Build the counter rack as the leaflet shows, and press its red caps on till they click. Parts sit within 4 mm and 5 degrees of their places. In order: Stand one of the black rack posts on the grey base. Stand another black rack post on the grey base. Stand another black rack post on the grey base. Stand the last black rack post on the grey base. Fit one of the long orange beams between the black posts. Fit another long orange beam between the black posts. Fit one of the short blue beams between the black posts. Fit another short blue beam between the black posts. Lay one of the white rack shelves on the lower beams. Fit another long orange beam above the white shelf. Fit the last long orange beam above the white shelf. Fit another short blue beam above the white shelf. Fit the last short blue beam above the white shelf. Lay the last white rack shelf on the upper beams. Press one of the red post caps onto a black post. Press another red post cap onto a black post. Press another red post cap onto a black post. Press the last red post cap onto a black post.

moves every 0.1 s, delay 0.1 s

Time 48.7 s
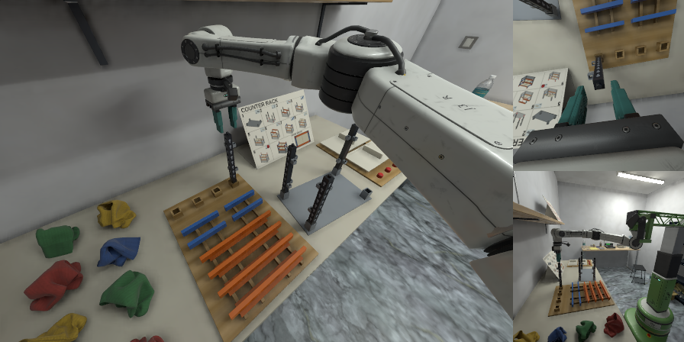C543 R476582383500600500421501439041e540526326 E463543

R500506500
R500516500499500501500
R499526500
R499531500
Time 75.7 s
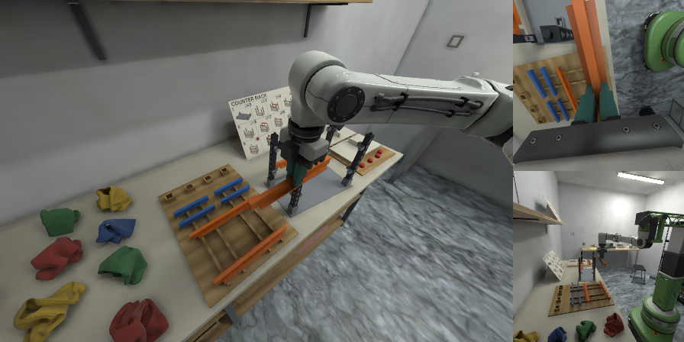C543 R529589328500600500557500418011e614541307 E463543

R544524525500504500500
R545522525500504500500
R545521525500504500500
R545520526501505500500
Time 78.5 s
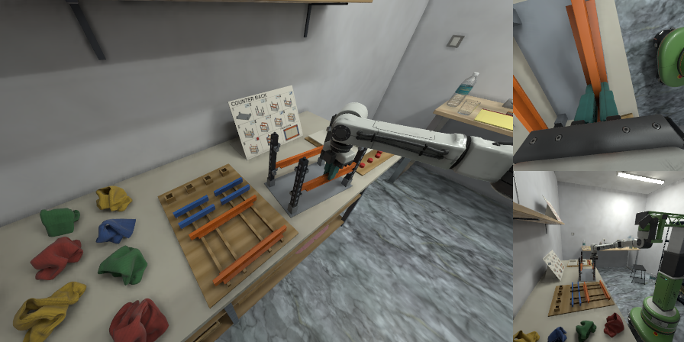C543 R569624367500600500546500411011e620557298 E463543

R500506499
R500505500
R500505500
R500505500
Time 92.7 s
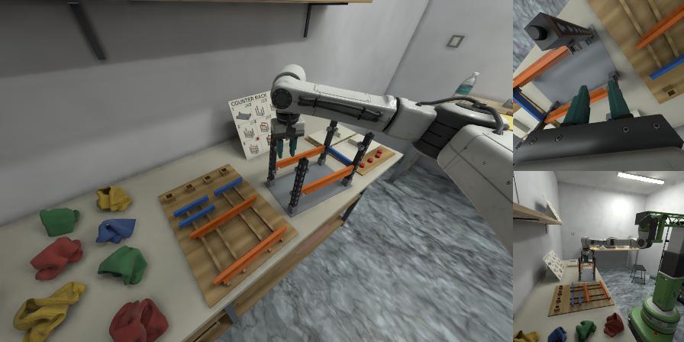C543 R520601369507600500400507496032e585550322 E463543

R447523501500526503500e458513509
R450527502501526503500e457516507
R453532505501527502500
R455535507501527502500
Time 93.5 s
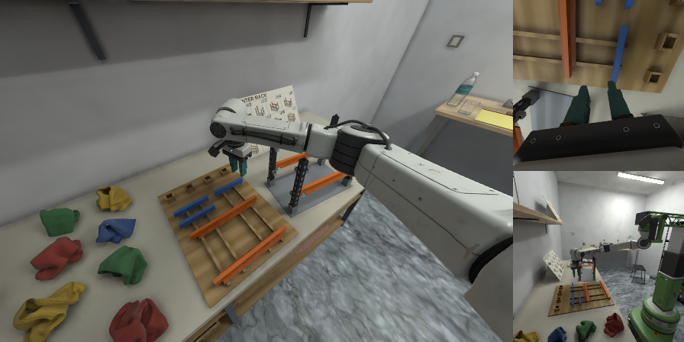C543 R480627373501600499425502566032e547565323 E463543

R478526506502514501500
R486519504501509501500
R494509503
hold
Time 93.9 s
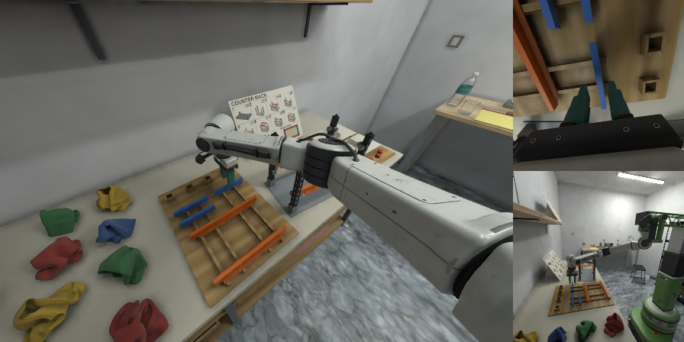C543 R471637375500600500439500579032e537568321 E463543

R501499500501500500500
hold
hold
R500512500
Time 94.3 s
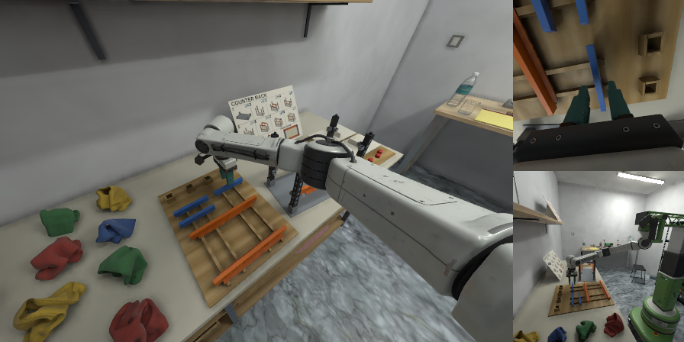C543 R471637375500600501439500579032e537568321 E463543

R500523499499500500500
R500525498
R501518500500500500468
R501510500
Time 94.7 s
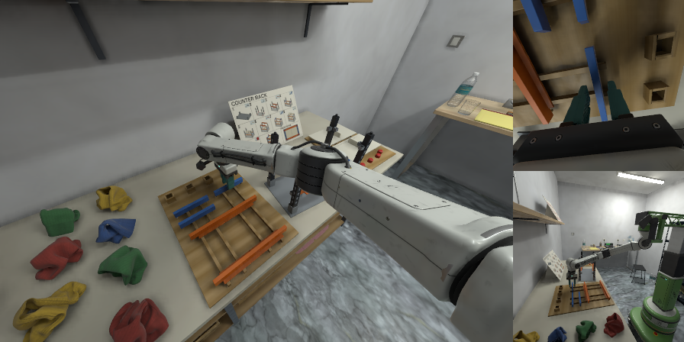C543 R471645375500600500439500579032e534572318 E463543

R500503500
hold
hold
hold
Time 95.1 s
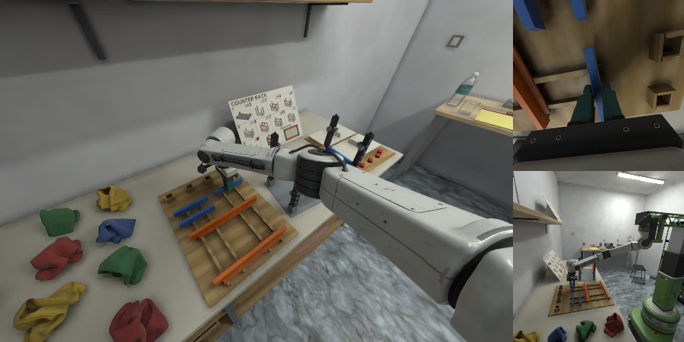C543 R471647375500600500439500579011e534572318 E463543

hold
hold
R500497500
R500488500
R500478500
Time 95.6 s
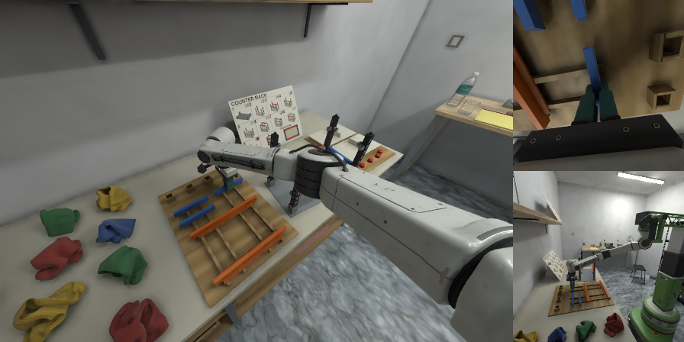C543 R471646374500600500439500579011e535572319 E463543

R502477499500498500500e510489507
R504480498499495500500
R510480496499489500500
R516476493499484499500
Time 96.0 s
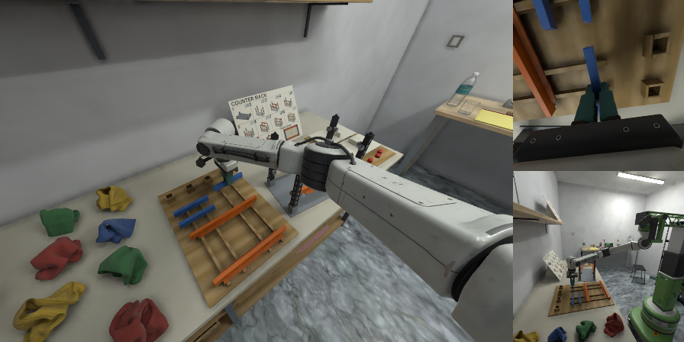C543 R472637374500600499435500576011e540568321 E463543

R526473490499479498500
R533470487499475498500e542489507
R539470486498473498500e546487505
R541473486498473498500e544488503
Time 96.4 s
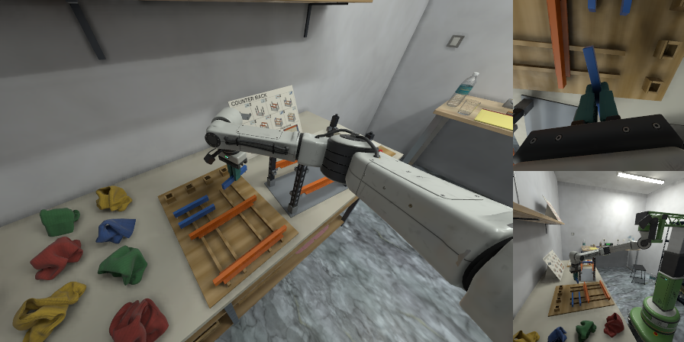C543 R484626369502600499414502551011e557564324 E463543

R541478487499473498500e544489500
R541482488499473498500e542491497
R538487489499473498500e536492496
R533491491499473497500e531492495
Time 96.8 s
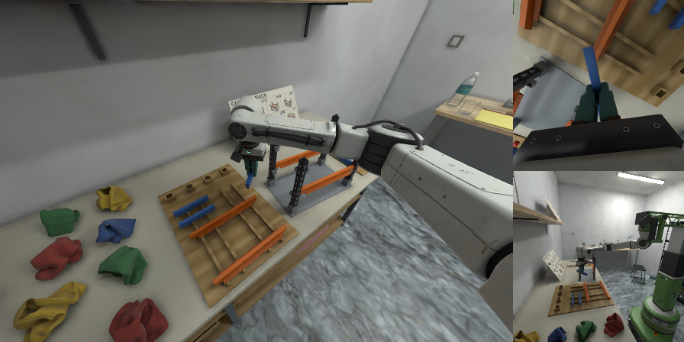C543 R501617364505600500401505514011e575560323 E463543

R529495494500472497500e527492495
R525499496500473498500e523494495
R521503498500476498500e519496495
R517506499500480498500
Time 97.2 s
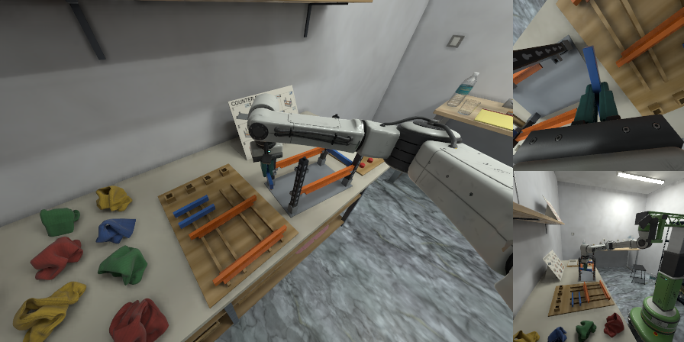C543 R512615362508600502404508474011e585558320 E463543

R513508501500487499500
R511511503500493500500
R510513504
R510514504
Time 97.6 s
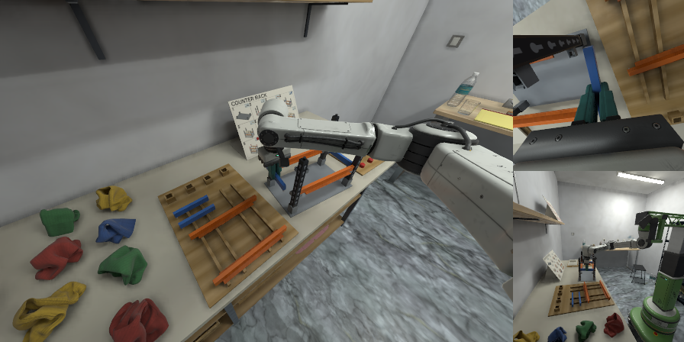C543 R518620362508600504410509458011e589559319 E463543

R507509503
hold
hold
hold
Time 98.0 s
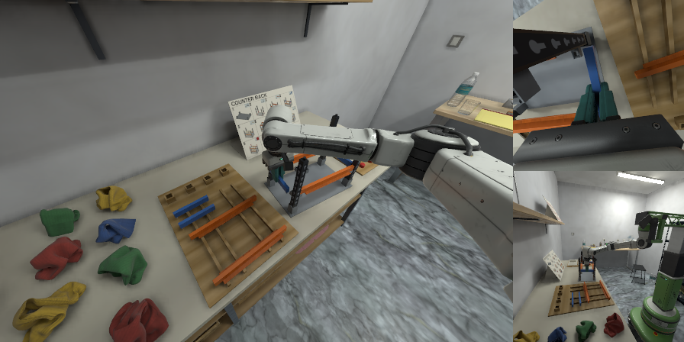C543 R520623363508600504410509458011e590561318 E463543

R501499500500499499500
R503499501
R505499502
R506500503
R504500504
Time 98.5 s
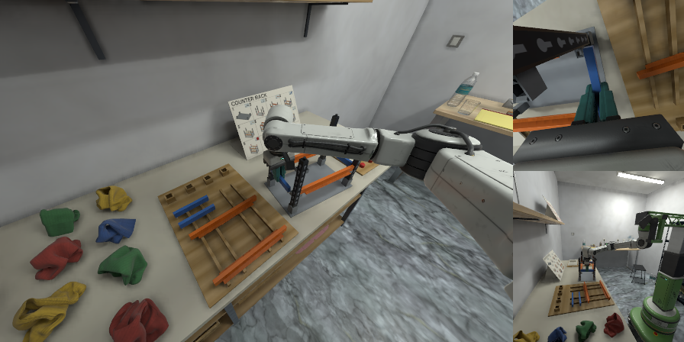C543 R522623364509599504410510457011e590560318 E463543

R502499504
R503499504
R506499504
R508500503501497500500
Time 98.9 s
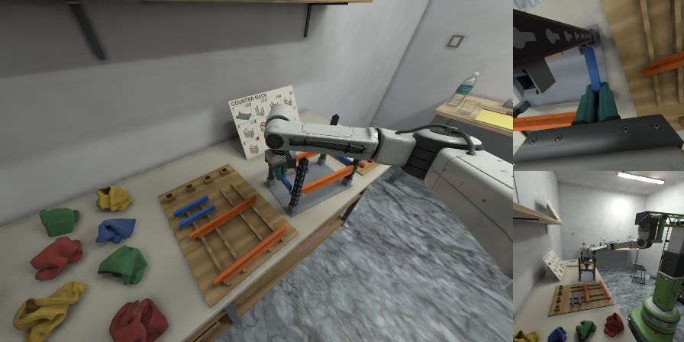C543 R524623366509599504410510457011e591560318 E463543

R507501502501495500500
R504503501500496500500
R502504500e501498500
R501505500
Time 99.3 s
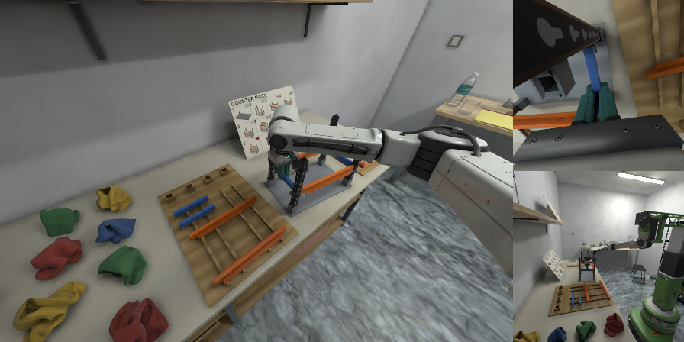C543 R526624366509599505412510453011e593560317 E463543

R500505500
R500506500
R500506500
R500505500
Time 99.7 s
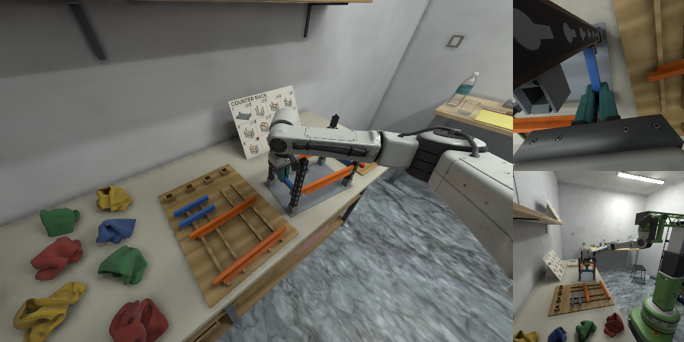C543 R526627366509599505412510453011e592561317 E463543

R499504499
R500502499
R500501500
R500500500
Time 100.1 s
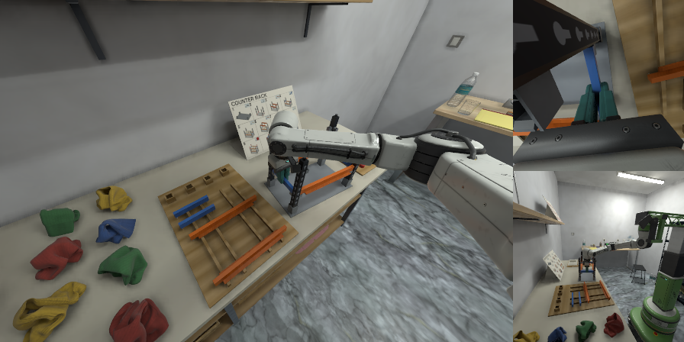C543 R526628366509599505412510453011e592562316 E463543

hold
R500500500500500500515
hold
hold
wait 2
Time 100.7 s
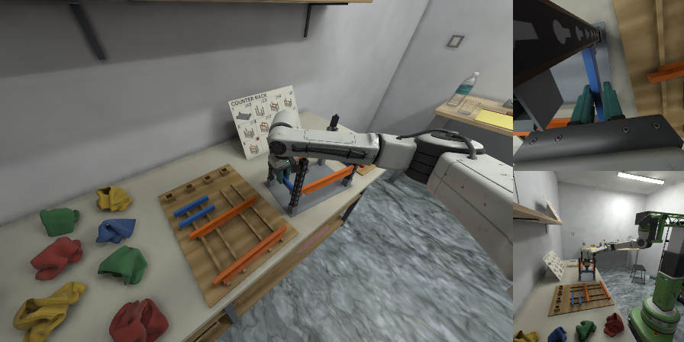C543 R526628366509599505412510453026e592562316 E463543

hold
R500498500
R500492499
R500485499
R498483499
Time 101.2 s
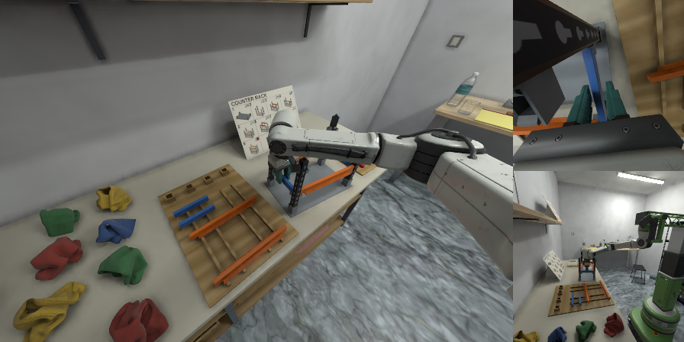C543 R526626366509599505412510453026e592561317 E463543

R495484497
R490487494
R485488492e493492505
R482488490
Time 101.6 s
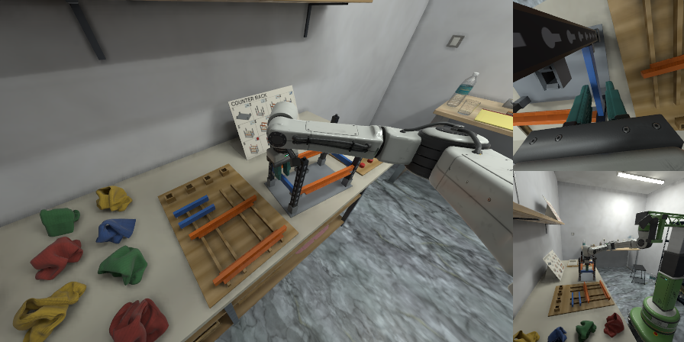C543 R523620365509599505412510453026e591558318 E463543

R483486491500500500510
R494483495
R508481501
R526480509499499501500
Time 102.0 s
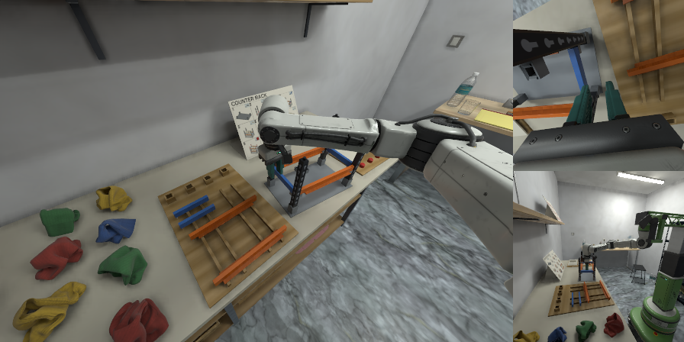C543 R518613362509599505412510453026e590555319 E463543

R539482514e527488490
R549486516499499501500e532490486
R552491515499499501500e532493484
R552499513499498502500e531498482
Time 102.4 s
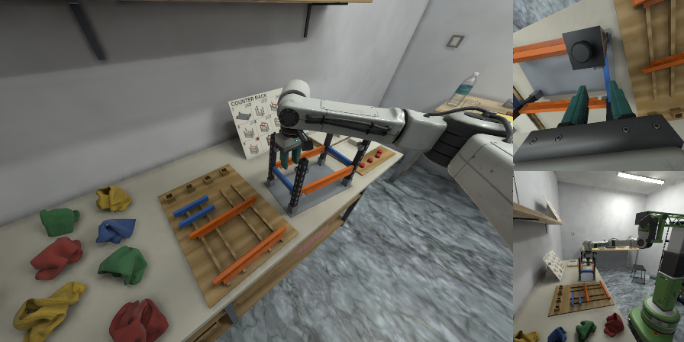C543 R538606368507600503413508451036e602551314 E463543

R549504510499498502500e528500482
R538508506499498502500
R524509503499498502500
R511506501
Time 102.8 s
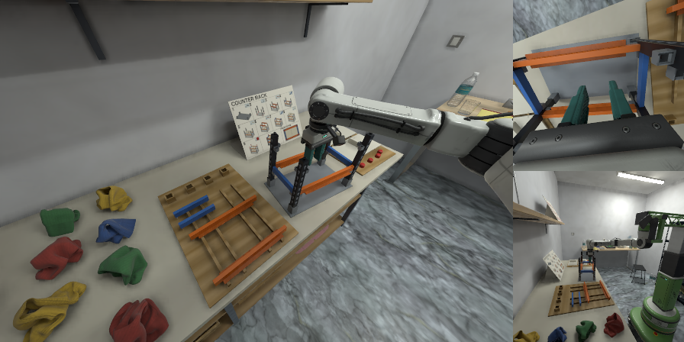C543 R553609371504600502414505449036e611552307 E463543

hold
hold
hold
B500498500
B500493500
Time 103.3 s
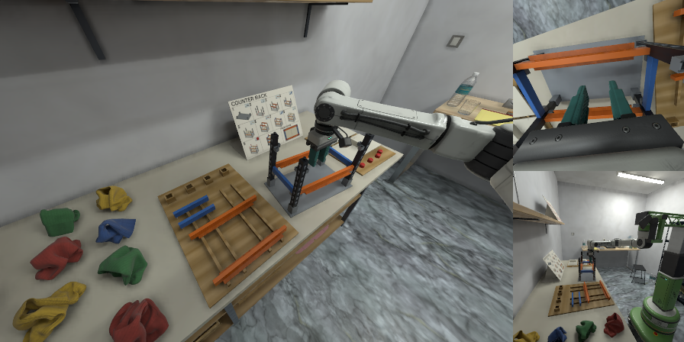C543 R555610371503600502415504448036e612552307 E463543

B500486500
R501500500 B500479500
B500472500
B500465500
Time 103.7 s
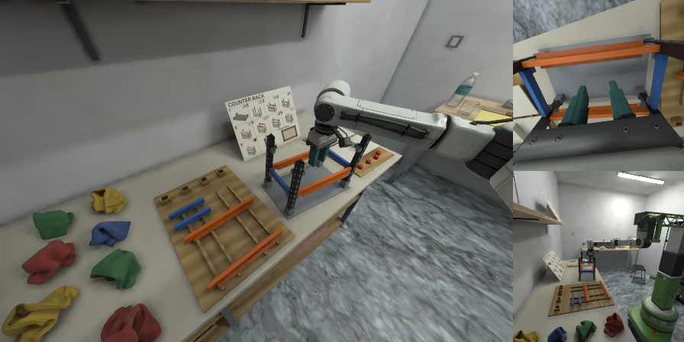C543 R555610371504600502415504448036e613552308 E463543

B499459499
B499455499
B500451500
B500448500
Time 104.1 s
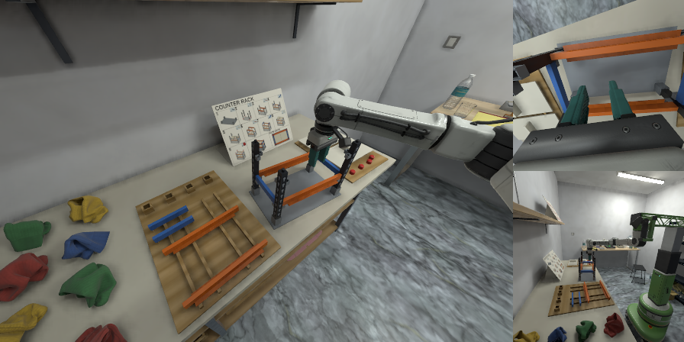C543 R555610371503600502415504448036e614552309 E463543

B500445499
B499444499
B499444500
B500446500
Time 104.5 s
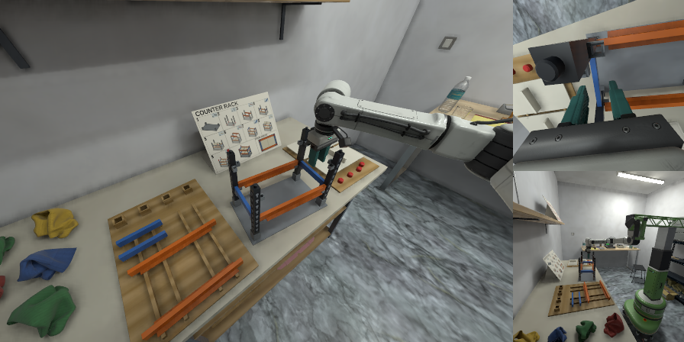C543 R555610371503600502415504448036e614552309 E463543

B500448499
B500450499
B499454499
B499459500
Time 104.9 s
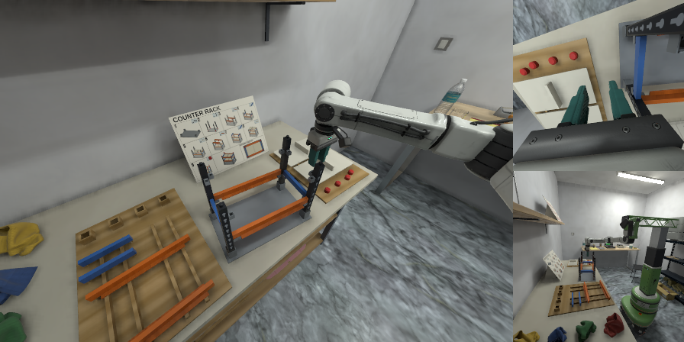C543 R555610371503600502415504448036e614552308 E463543

B500465500
B500471500
B500478499
B500485500
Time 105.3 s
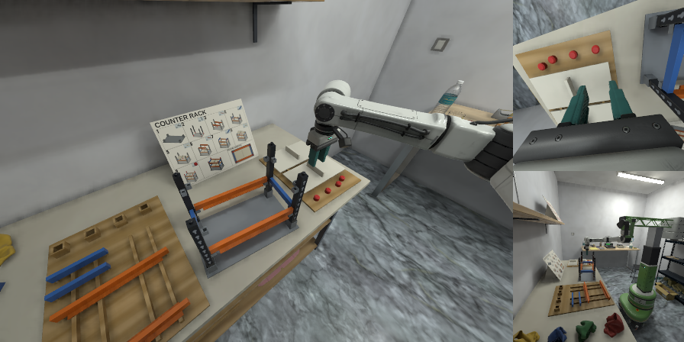C543 R555610371503600502415504448036e613552307 E463543

B500492500
hold
hold
hold
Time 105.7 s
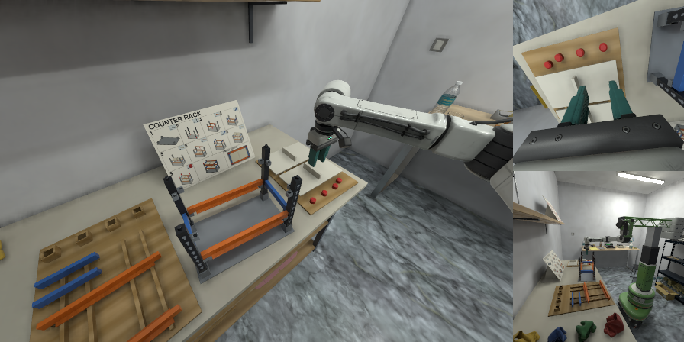C543 R555610371503600502415504448036e612552307 E463543

hold
R503506508
R507513516
R510521525
